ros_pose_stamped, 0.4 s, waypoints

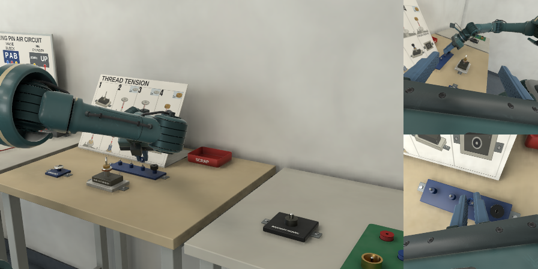R 565 -221 56, 60 17 -78, 28 -96 1, 13. L 456 165 242, -3 -100 -7, -100 2 6, 110. Base. Camera -757 -913 574, 90 33 -29, 34 -94 -1
right_pose: {position: {x: 0.5653, y: -0.2215, z: 0.0557}, orientation: {x: -0.933, y: -0.135, z: -0.330, w: 0.044}}
right_gripper: {position: 0.0125}
left_pose: {position: {x: 0.4560, y: 0.1653, z: 0.2420}, orientation: {x: 0.525, y: -0.509, z: 0.461, w: 0.503}}
left_gripper: {position: 0.1100}
base: {forward: 0.0000, left: 0.0000, turn_left: 0.000}

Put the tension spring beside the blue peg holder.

right_pose: {position: {x: 0.5661, y: -0.2198, z: 0.0427}, orientation: {x: -0.933, y: -0.135, z: -0.331, w: 0.044}}
right_gripper: {position: 0.0004}
left_pose: {position: {x: 0.4560, y: 0.1652, z: 0.2420}, orientation: {x: 0.525, y: -0.509, z: 0.461, w: 0.503}}
base: {forward: -0.0002, left: 0.0001, turn_left: 0.000}
